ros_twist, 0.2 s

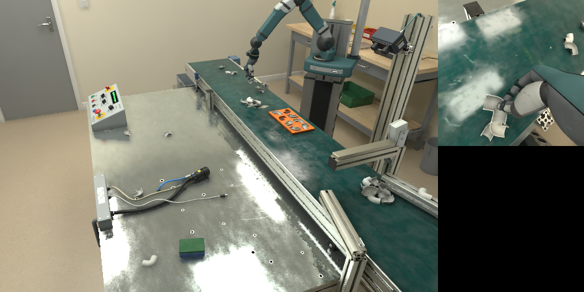R 334 -386 969, 31 46 -83, -31 -78 -54, 0, tips 22 34 125, 20 49 122, 5 40 64. Base. Camera 2286 436 1774, -74 -41 -53, -48 88 0

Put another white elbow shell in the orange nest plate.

twist: {linear: {x: 0.196, y: 0.185, z: -0.001}, angular: {x: -0.07, y: -0.04, z: 0.53}}
gripper: {position: 0.001}
thumb: {thumb_x: 0.000, thumb_y: 0.000, thumb_z: 0.000}
index: {index_x: 0.000, index_y: 0.000, index_z: 0.000}
middle: {middle_x: 0.000, middle_y: 0.000, middle_z: 0.000}
cmd_vel: {linear: {x: 0.000, y: 0.000}, angular: {z: 0.00}}
